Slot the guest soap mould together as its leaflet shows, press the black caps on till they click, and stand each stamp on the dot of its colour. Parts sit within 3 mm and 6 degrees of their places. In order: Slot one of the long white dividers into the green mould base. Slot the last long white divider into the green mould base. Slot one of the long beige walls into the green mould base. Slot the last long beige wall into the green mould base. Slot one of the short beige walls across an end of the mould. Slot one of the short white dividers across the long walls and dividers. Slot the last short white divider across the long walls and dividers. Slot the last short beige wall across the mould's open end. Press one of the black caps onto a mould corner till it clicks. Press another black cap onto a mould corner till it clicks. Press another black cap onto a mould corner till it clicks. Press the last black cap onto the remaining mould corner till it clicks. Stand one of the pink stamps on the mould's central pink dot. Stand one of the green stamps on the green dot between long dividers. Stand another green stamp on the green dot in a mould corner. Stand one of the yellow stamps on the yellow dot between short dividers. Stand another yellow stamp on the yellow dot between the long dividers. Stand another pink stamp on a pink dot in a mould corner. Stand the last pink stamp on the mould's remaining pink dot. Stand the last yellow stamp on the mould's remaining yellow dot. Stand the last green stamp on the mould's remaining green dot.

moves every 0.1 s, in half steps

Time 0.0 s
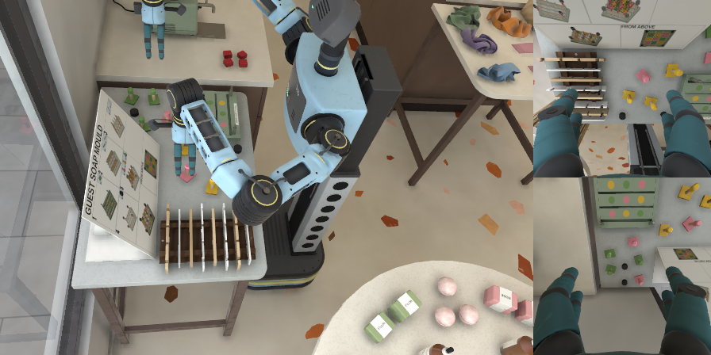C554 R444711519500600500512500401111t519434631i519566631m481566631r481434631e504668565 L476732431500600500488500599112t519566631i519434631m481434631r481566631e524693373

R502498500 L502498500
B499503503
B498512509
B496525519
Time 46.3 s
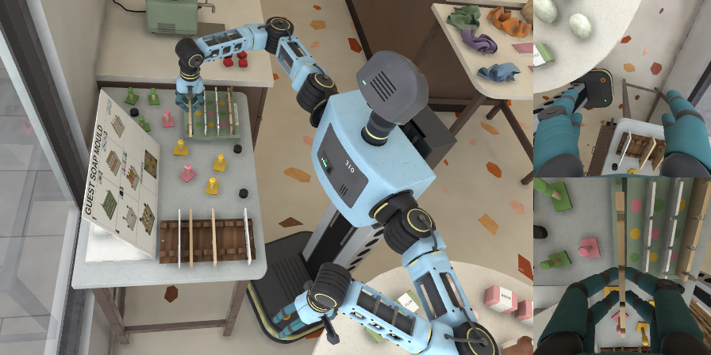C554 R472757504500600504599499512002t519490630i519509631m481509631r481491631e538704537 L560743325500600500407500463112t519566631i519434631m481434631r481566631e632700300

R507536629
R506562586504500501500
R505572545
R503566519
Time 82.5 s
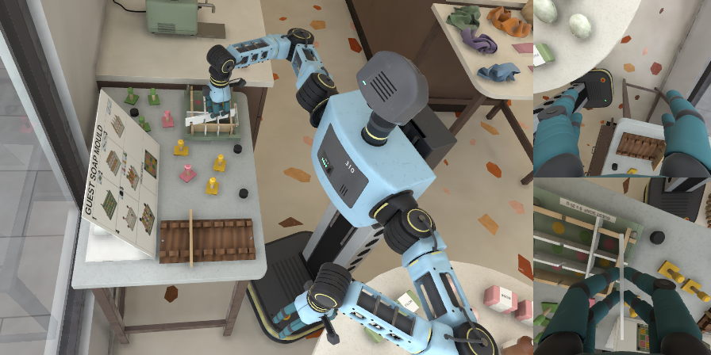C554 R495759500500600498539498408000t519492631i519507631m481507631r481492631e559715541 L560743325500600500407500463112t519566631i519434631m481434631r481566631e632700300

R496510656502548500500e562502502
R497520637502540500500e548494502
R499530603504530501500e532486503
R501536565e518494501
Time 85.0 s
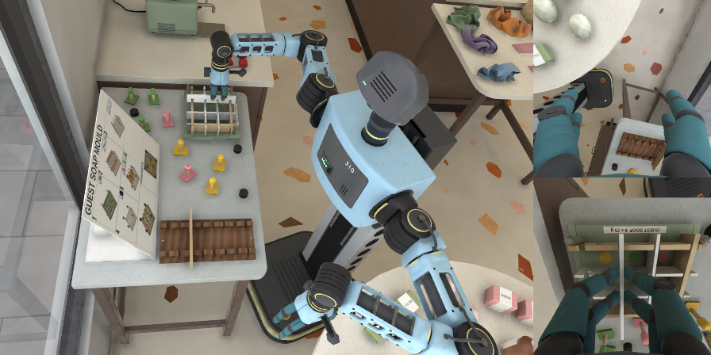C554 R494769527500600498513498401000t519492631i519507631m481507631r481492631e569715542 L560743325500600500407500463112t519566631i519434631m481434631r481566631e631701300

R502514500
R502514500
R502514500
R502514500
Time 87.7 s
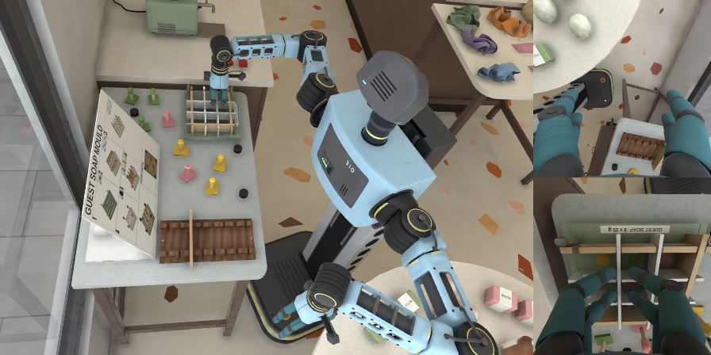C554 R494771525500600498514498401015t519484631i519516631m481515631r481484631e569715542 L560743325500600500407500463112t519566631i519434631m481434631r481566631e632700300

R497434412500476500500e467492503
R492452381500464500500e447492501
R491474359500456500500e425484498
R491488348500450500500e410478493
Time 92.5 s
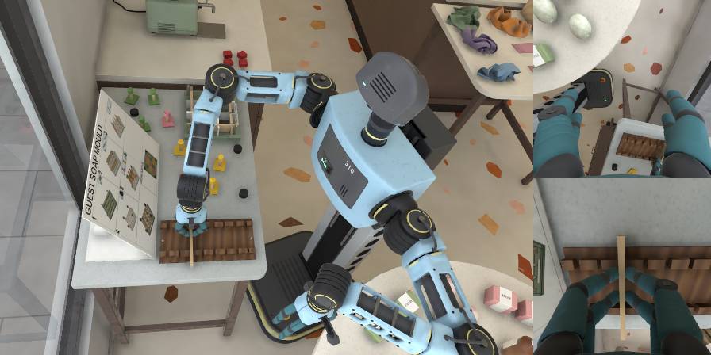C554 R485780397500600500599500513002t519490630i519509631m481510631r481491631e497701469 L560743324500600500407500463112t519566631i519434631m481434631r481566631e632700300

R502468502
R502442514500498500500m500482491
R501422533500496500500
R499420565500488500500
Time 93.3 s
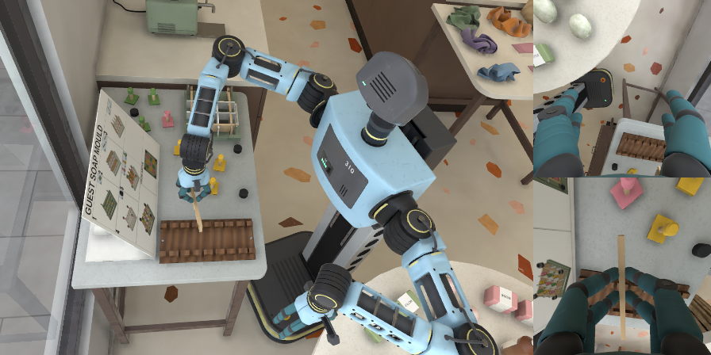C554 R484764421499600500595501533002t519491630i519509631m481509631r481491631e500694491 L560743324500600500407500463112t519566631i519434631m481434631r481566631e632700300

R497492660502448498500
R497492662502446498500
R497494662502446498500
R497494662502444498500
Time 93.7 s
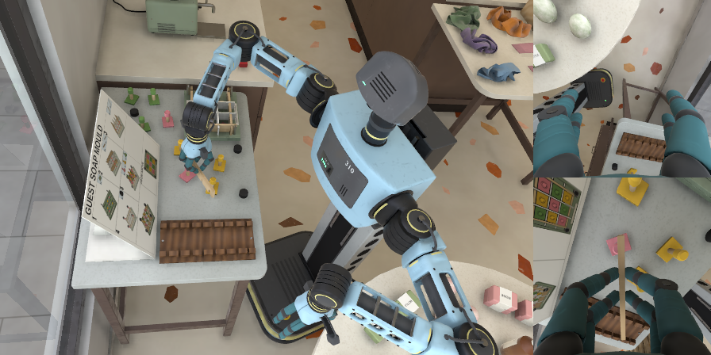C554 R483763447500600500581500559002t519491630i519509631m481510631r481491631e511697515 L560743324500600500407500463112t519566631i519434631m481434631r481566631e632700300

R497494660502444498500
R497492660502442498500
R497492660502442500500
R497494660502442500500
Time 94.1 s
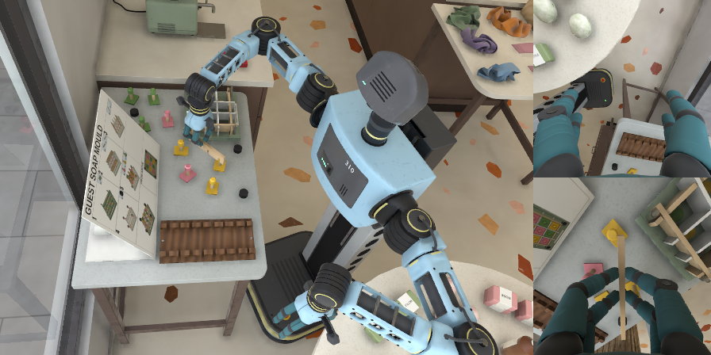C554 R482762472500600499558500582002t519491630i519509631m481510631r481491631e527702531 L560743325500600500407500463112t519566631i519434631m481434631r481566631e632700300

R497494662504442501500e606536554
R499494662504444499500e595538540
R499494660504444499500
R499494660502446498500
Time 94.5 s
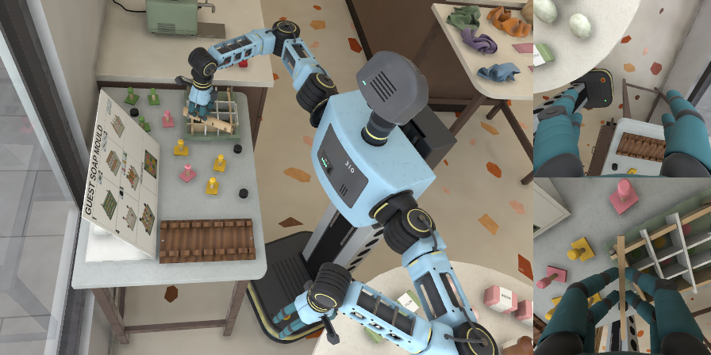C554 R482761498500600500529500596002t519491630i519509631m481510631r481491631e544708539 L560743325500600500407500463112t519566631i519434631m481434631r481566631e632700300

R497494660502448500500
R499494660502450500500e559516512
R497496660502452500500e547512508
R499502648504458501500e532514503
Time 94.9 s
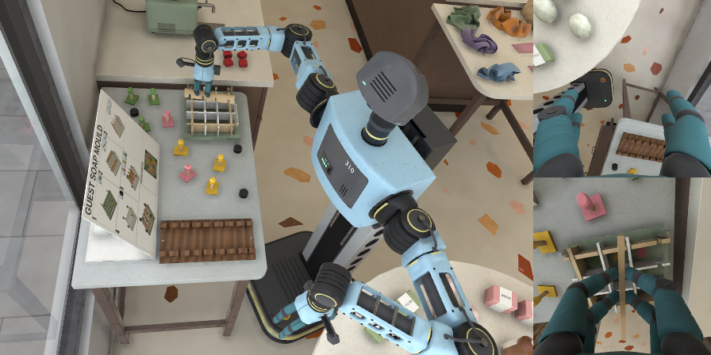C554 R481760524500600500502500600002t519491630i519509631m481510631r481491631e555711542 L560743325500600500407500463112t519566631i519434631m481434631r481566631e632701300

R500514630504464501500
R500526597504474501500
R502536559
R503532529
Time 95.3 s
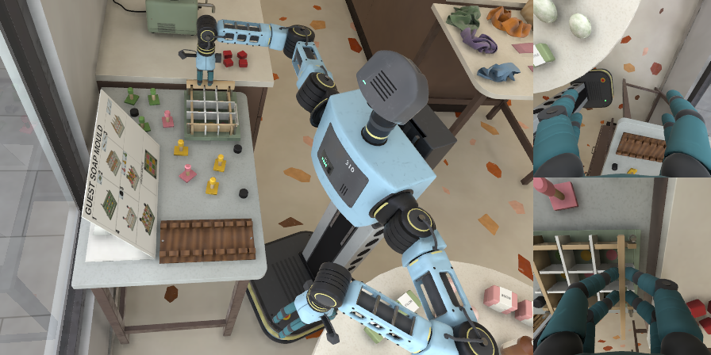C554 R481764539500600501488499599002t519491630i519509631m481510631r481491631e557712542 L560743325500600500407500463112t519566631i519434631m481434631r481566631e632700300

hold
hold
hold
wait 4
R503498496
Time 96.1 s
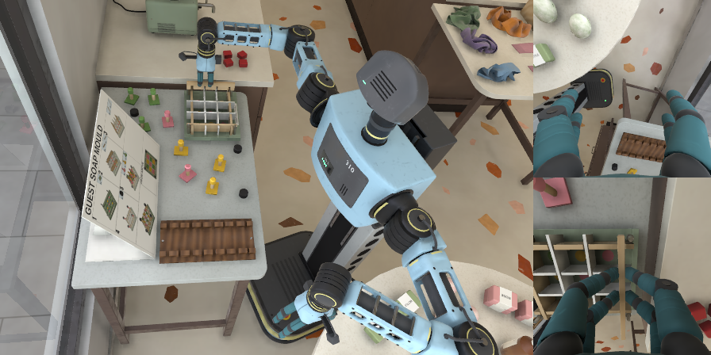C554 R481766540500600502488498599002t519491630i519509631m481510631r481491631e558712542 L560743325500600500407500463112t519566631i519434631m481434631r481566631e632700300

hold
hold
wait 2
R502500500
R502506498500502500500
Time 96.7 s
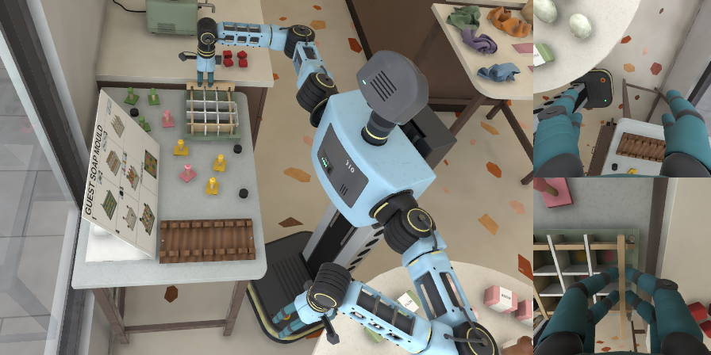C554 R481766539500600502488498599002t519491630i519509631m481510631r481491631e558712542 L560743325500600500407500463112t519566631i519434631m481434631r481566631e632700300

R502510498500504500500
R502512498
R502512500
R502512502
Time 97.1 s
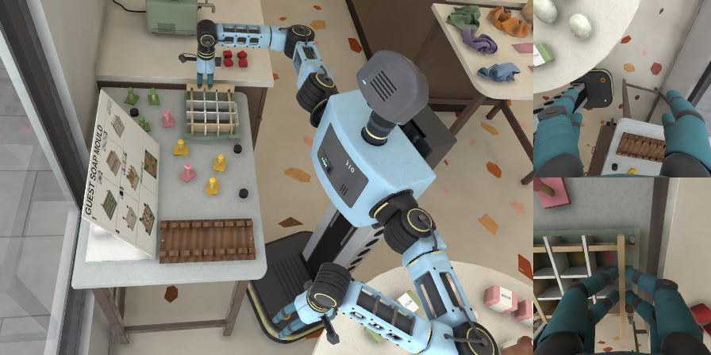C554 R481768539500600502489498599002t519491630i519509631m481510631r481491631e557712542 L560743325500600500407500463112t519566631i519434631m481434631r481566631e632700300

R504514503
R504514501
R502514500
R502514500
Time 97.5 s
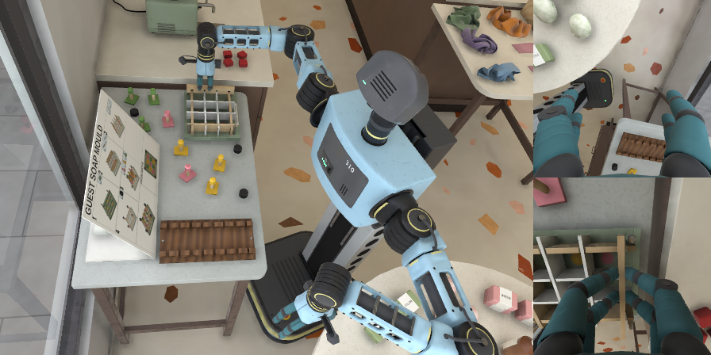C554 R481771539500600502489498599002t519491630i519509631m481510631r481491631e557711542 L560743325500600500407500463112t519566631i519434631m481434631r481566631e632700300

R502512500
R502512498
R502512498
R504514499
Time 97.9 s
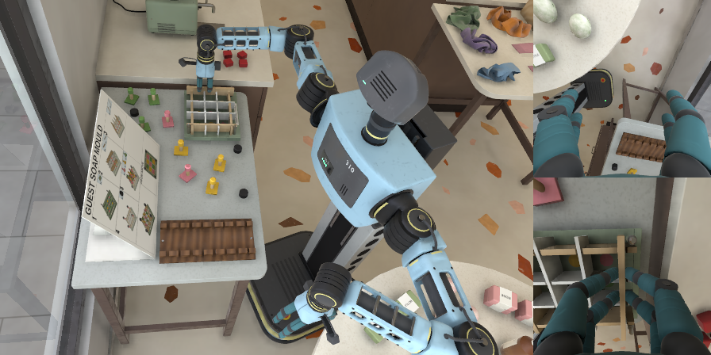C554 R481773539500600502489498599002t519491630i519509631m481510631r481491631e557711542 L560743325500600500407500463112t519566631i519434631m481434631r481566631e632700300

R504518499t500511496
R502498500
R500492498
hold
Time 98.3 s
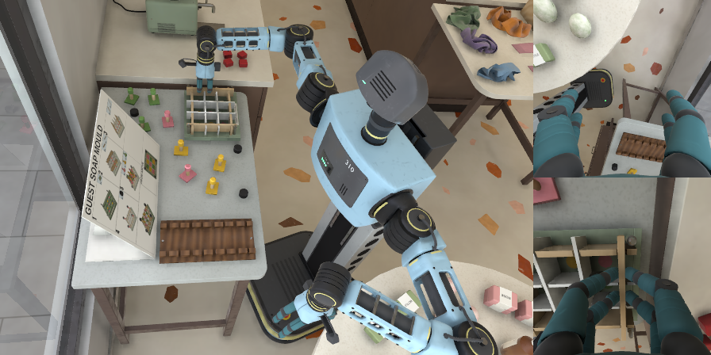C554 R481773540500600502489498599002t519491631i519509631m481510631r481491631e557711542 L560743325500600500407500463112t519566631i519434631m481434631r481566631e632700300

hold
hold
hold
hold
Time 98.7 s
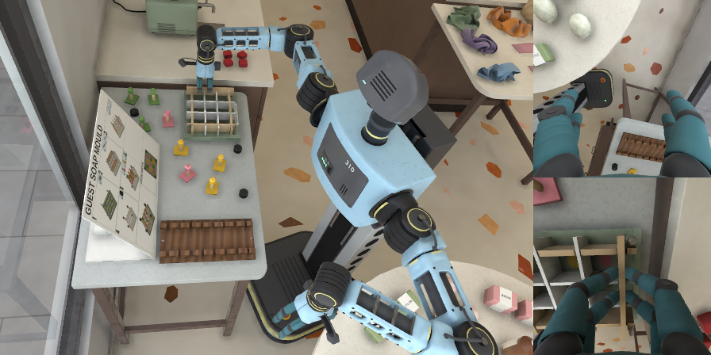C554 R481773540500600502489498599002t519491631i519509631m481510631r481491631e557711542 L560743325500600500407500463112t519566631i519434631m481434631r481566631e632700300

R505480497500500502500
R505466497
R505456497
R505458497500500502500
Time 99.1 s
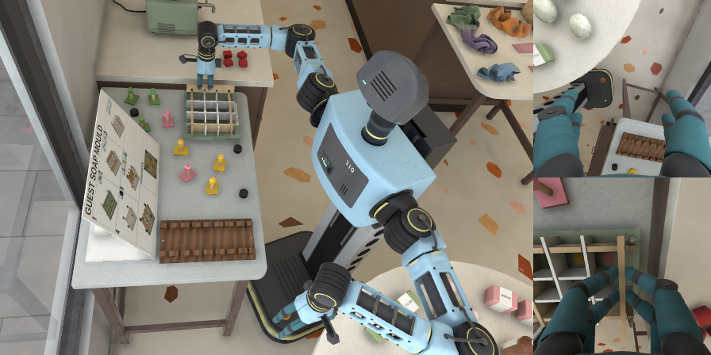C554 R481768539499600501489498599002t519491631i519509631m481510631r481491631e558711542 L560743325500600500407500463112t519566631i519434631m481434631r481566631e632700300

R505472497
hold
hold
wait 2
R502498502
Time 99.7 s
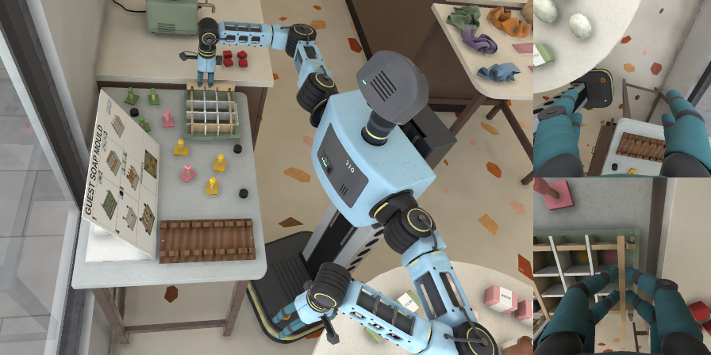C554 R481766539498600501489499599002t519491631i519509631m481510631r481491631e559711542 L560743325500600500407500463112t519566631i519434631m481434631r481566631e632700300

R501500504
R501502504
R502504502
R502506500
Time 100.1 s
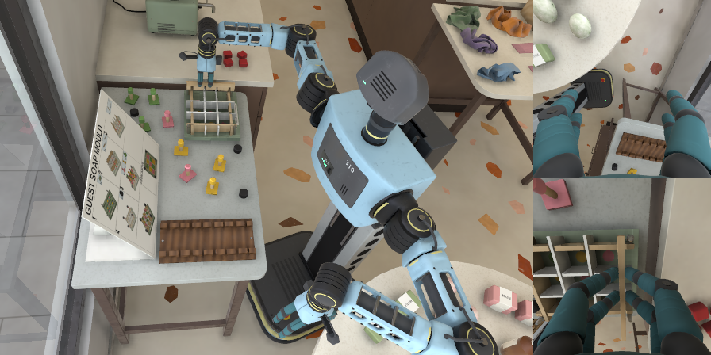C554 R481766539498600501489499599002t519491631i519509631m481510631r481491631e558710542 L560743325500600500407500463112t519566631i519434631m481434631r481566631e632700300

R502510500
R504512501
R502512500
R502512502
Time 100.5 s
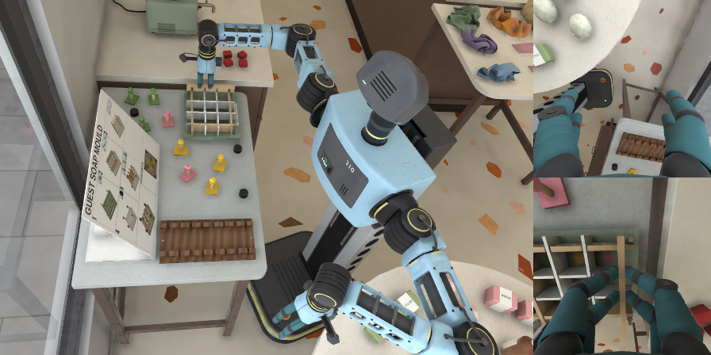C554 R481768539498600501489499599002t519491631i519509631m481510631r481491631e558710542 L560743325500600500407500463112t519566631i519434631m481434631r481566631e632700300

R502512500e504510499
R504514501e504510499
R502514500e500504500
R502514500e500502500
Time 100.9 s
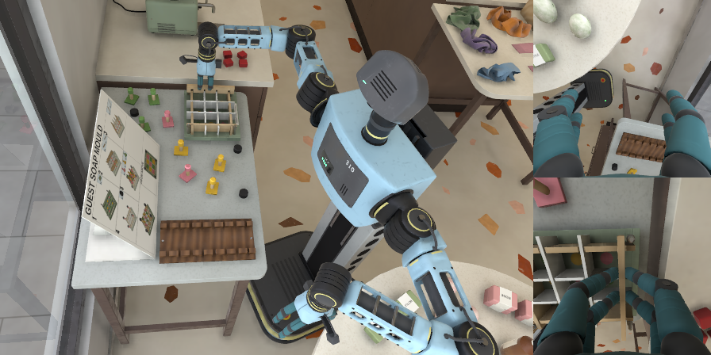C554 R481771540498600501489499599002t519491631i519509631m481510631r481491631e558711542 L560743325500600500407500463112t519566631i519434631m481434631r481566631e632700300

R502514500
R502512498
R504514501
R504514501
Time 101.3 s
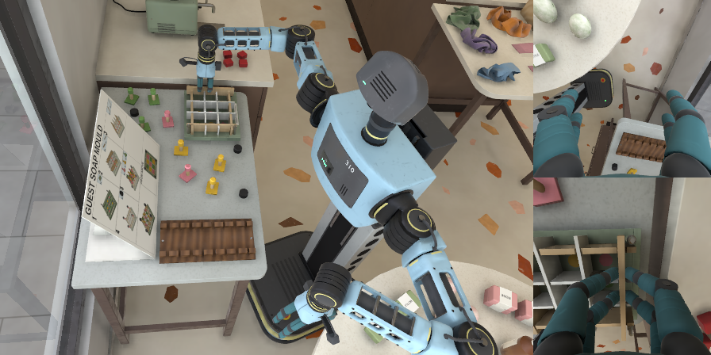C554 R481773540498600501489499599002t519491631i519509631m481510631r481491631e558712542 L560743325500600500407500463112t519566631i519434631m481434631r481566631e632700300

R504514501
R502512498
R502512498
R502510498
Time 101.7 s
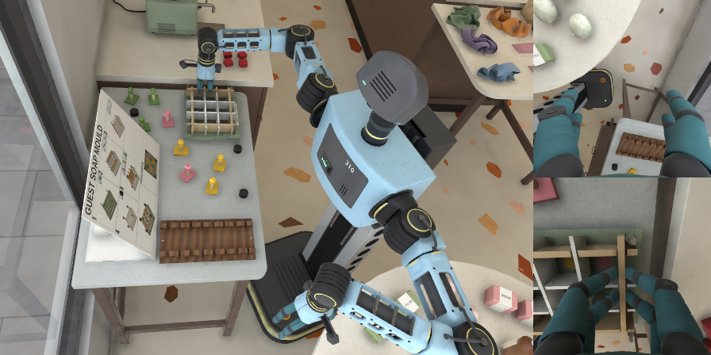C554 R481776540498600501489499599002t519491631i519509631m481510631r481491631e558711542 L560743325500600500407500463112t519566631i519434631m481434631r481566631e632700300

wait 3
Rt500508496i500484492m500486493r500513494
R504498499t500503499i500494498m500495498r500505498
Rt500499500i500501500m500501500r500499500
Rt500497500i500503500m500503500r500497500
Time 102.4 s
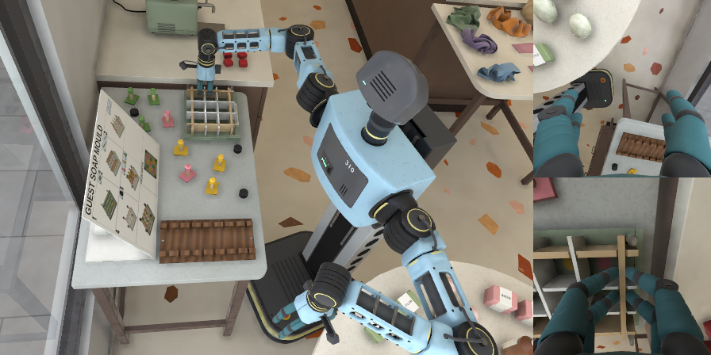C554 R481776540498600501489499599005t519490631i519511632m481512631r481490631e558711542 L560743325500600500407500463112t519566631i519434631m481434631r481566631e632700300

R504498501t500495500i500505500m500505500r500495500
Rt500494500i500506499m500506500r500493500
Rm500504500r500495500
Rm500502500
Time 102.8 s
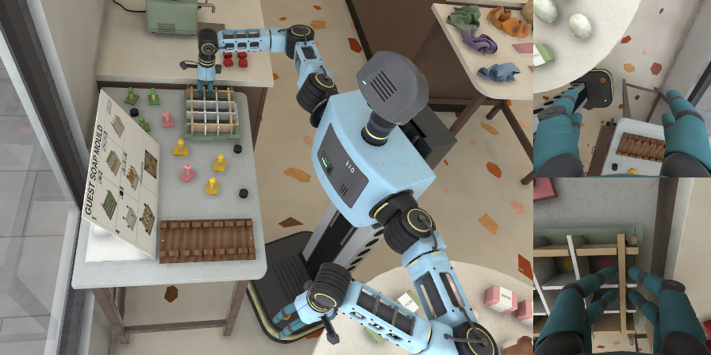C554 R481776540498600501489499599016t519484631i519517631m481517631r481484631e558711542 L560743325500600500407500463112t519566631i519434631m481434631r481566631e632700300

R502486498i500501500
R502464498
R511438486500508498500t500489500i500510500m500511500r500489500
R524418466501518494500e508498501
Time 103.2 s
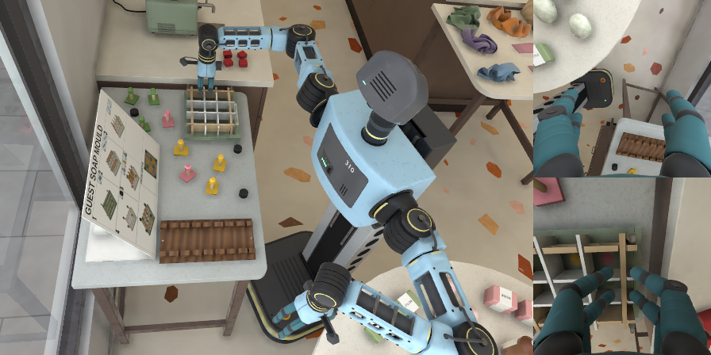C554 R482770539499600501491499600026t519478631i519521631m481521631r481480631e559711542 L560743325500600500407500463112t519566631i519434631m481434631r481566631e632700300

R544422434500534488500i500509500e510504500
R563442405497550481500e506506499
R574466385496562475500e506500501
R582484374492570472500e502496500
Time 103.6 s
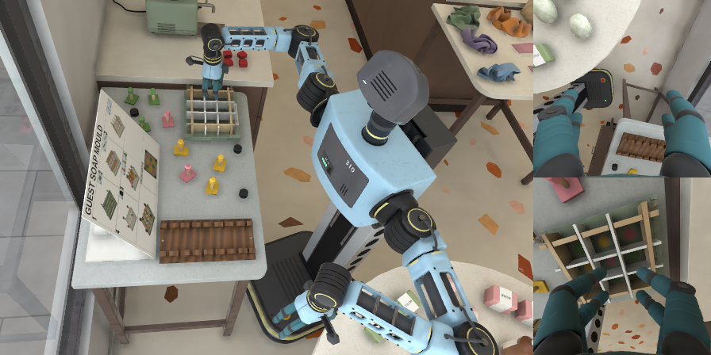C554 R491761523508600499518499598038t519472631i519527631m481528631r481473631e561712542 L560743325500600500407500463112t519566631i519434631m481434631r481566631e632700300

R584492372489574470500e508486503
R587498371485576471500e512488502
R588504373483574471500e516498501
R586514373480572474500e526508500
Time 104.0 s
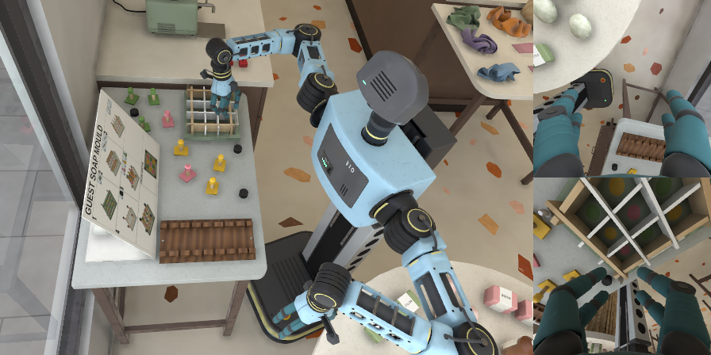C554 R505761502520597486557500582038t519472631i519527631m481528631r481473631e563710542 L560743325500600500407500463112t519566631i519434631m481434631r481566631e631700300

R578530387481564479500e529510499
R562552409483556483500e529508499
R543562438486540487500e522506500
R526560468
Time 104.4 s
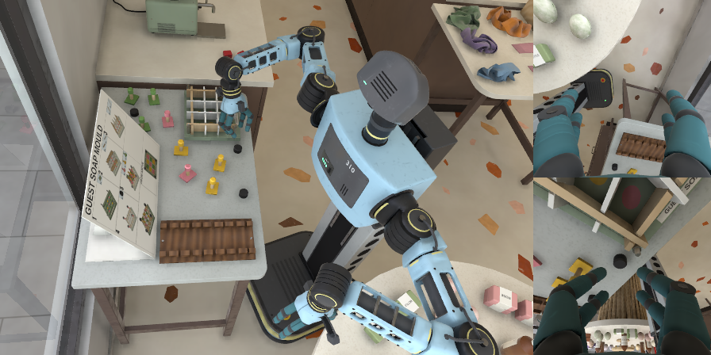C554 R514769488522593472578500563038t519472631i519527631m481528631r481473631e567711542 L560743325500600500407500463112t519566631i519434631m481434631r481566631e632700300

R513544486
hold
R502510498498502500500
hold
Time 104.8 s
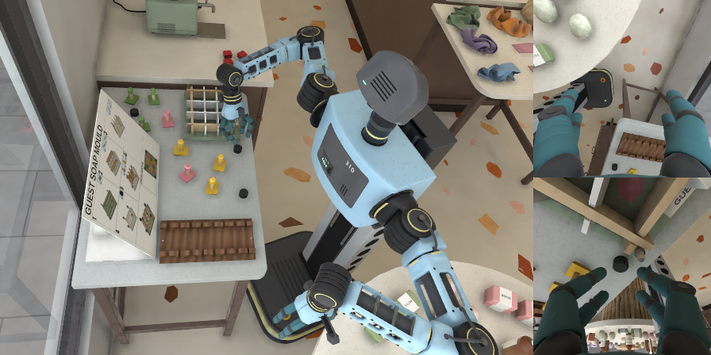C554 R515773487523593470580500561038t519472631i519527631m481528631r481473631e567711542 L560743325500600500407500463112t519566631i519434631m481434631r481566631e632700300

hold
hold
R508514489
R514528478
R519542471
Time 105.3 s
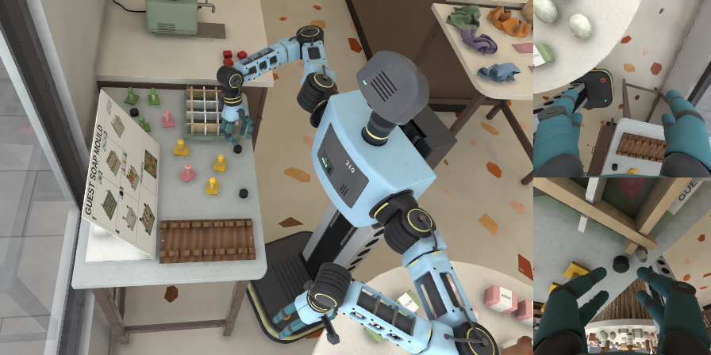C554 R516775485523593470580500560038t519472631i519527631m481528631r481473631e566711542 L560743325500600500407500463112t519566631i519434631m481434631r481566631e632700300

R521548471
R518542477e492502501
R515534484t500506500i500494500m500494500r500506500
R510522489t500512500i500488500m500488500r500512500
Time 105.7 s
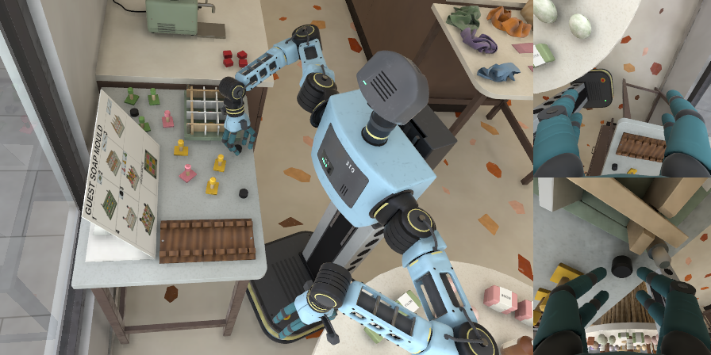C554 R518783481523593470580500560037t519473631i519526631m481527631r481473631e564711542 L560743325500600500407500463112t519566631i519434631m481434631r481566631e632700300

R507514495t500512500i500488500m500488500
Rt500506500i500495500m500494500r500505500
Rt500503498i500492497m500495498r500505498
Rt500508496i500483493m500489495r500511495
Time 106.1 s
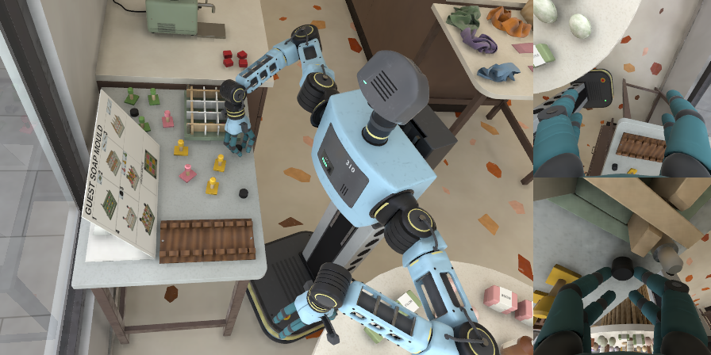C554 R519784480522593470580500560025t519480632i519522632m481517631r481483631e564711542 L560743325500600500407500463112t519566631i519434631m481434631r481566631e632700300

Rt500512494i500478490m500484492r500516492
Ri500479492m500487494r500513494
Rt500515495i500478491m500490496r500510496
R500490500m500494498r500506498
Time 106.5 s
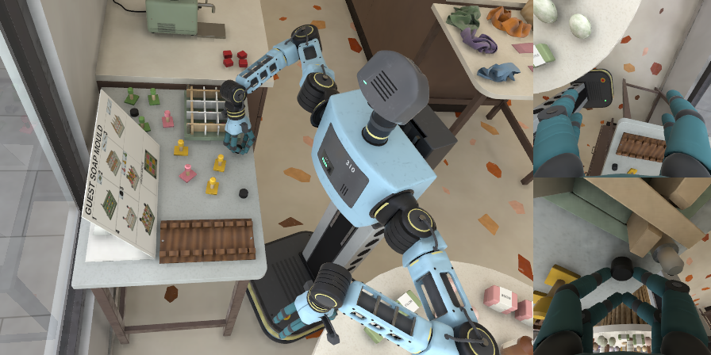C554 R519784480523593470580500560023t519480630i519520631m481506626r481494626e564711542 L560743325500600500407500463112t519566631i519434631m481434631r481566631e632700300

R500470502
R501442504500506500500
R500416510500518500500e547508500
R497398528500534500500e566514495
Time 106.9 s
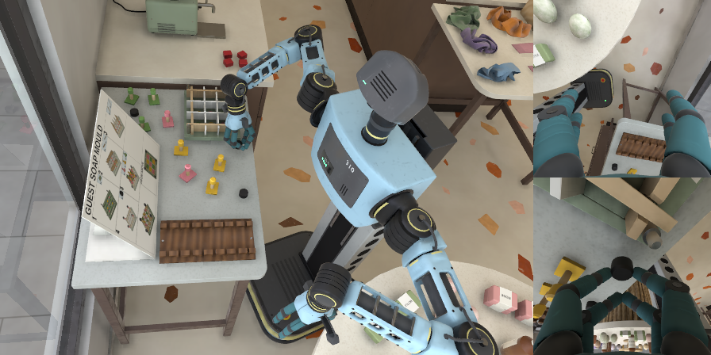C554 R519777481521593469582500558023t519480630i519520631m481506627r481494626e567711542 L560743325500600500407500463112t519566631i519434631m481434631r481566631e632700300

R493388552500550500500e581518489
R486400581500562500500e589512487
R479426610500570500500e584512482
R474456630500574498500e574508482
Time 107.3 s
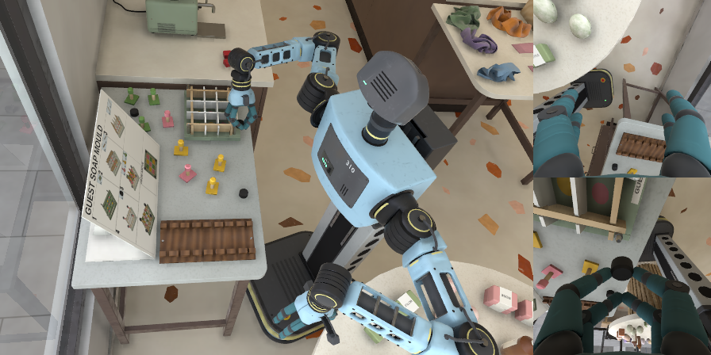C554 R516761492510593464595501530023t519480630i519520631m481506627r481494626e581713540 L560743324500600500407500463112t519566631i519434631m481434631r481566631e632700300

R470480643498578498500e560508482
R469492647500578498500e547508484
R469498649500578500500e533504487
R469500647502576500500e517500493
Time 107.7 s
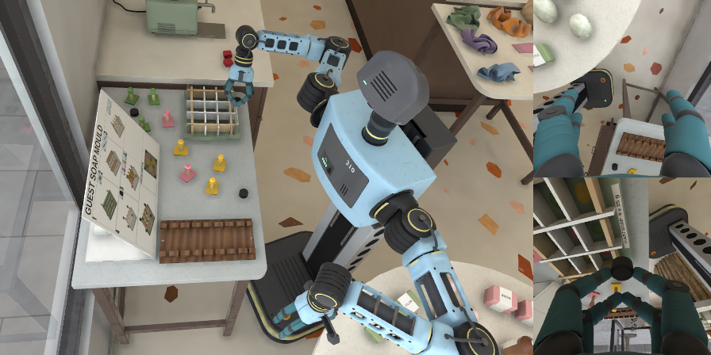C554 R511758515495592462599500487023t519480630i519520631m481506627r481494626e590715537 L560743325500600500407500463112t519566631i519434631m481434631r481566631e632700300

R469504645502572500500e507502497
R471512633502562500500
R477526612502550500500
R482536580502534500500
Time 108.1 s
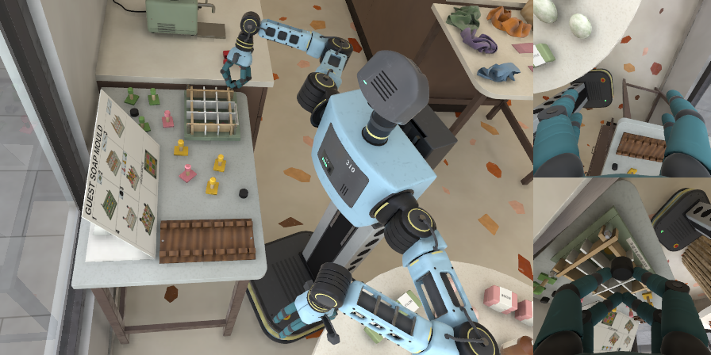C554 R506760536482592466588500453023t519480630i519520631m481506627r481494626e590715537 L560743325500600500407500463112t519566631i519434631m481434631r481566631e632700300

R490540547
R496532522
hold
hold
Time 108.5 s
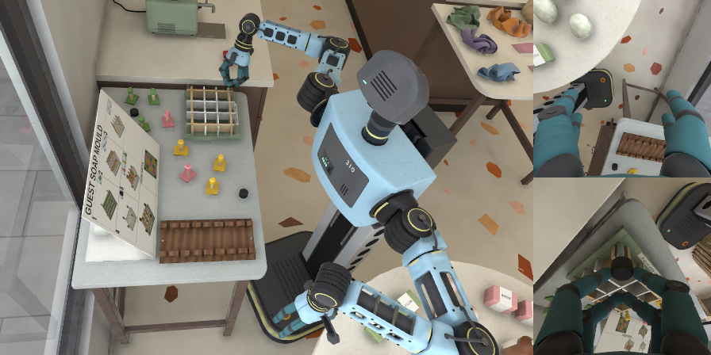C554 R504765542480593468584500446023t519480630i519520631m481506627r481494626e589715538 L560743325500600500407500463112t519566631i519434631m481434631r481566631e632700300

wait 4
R500500500
hold
hold
R498502500t500520492i500468484m500485491r500515491
R496506499t500524489i500463479m500480487r500520487
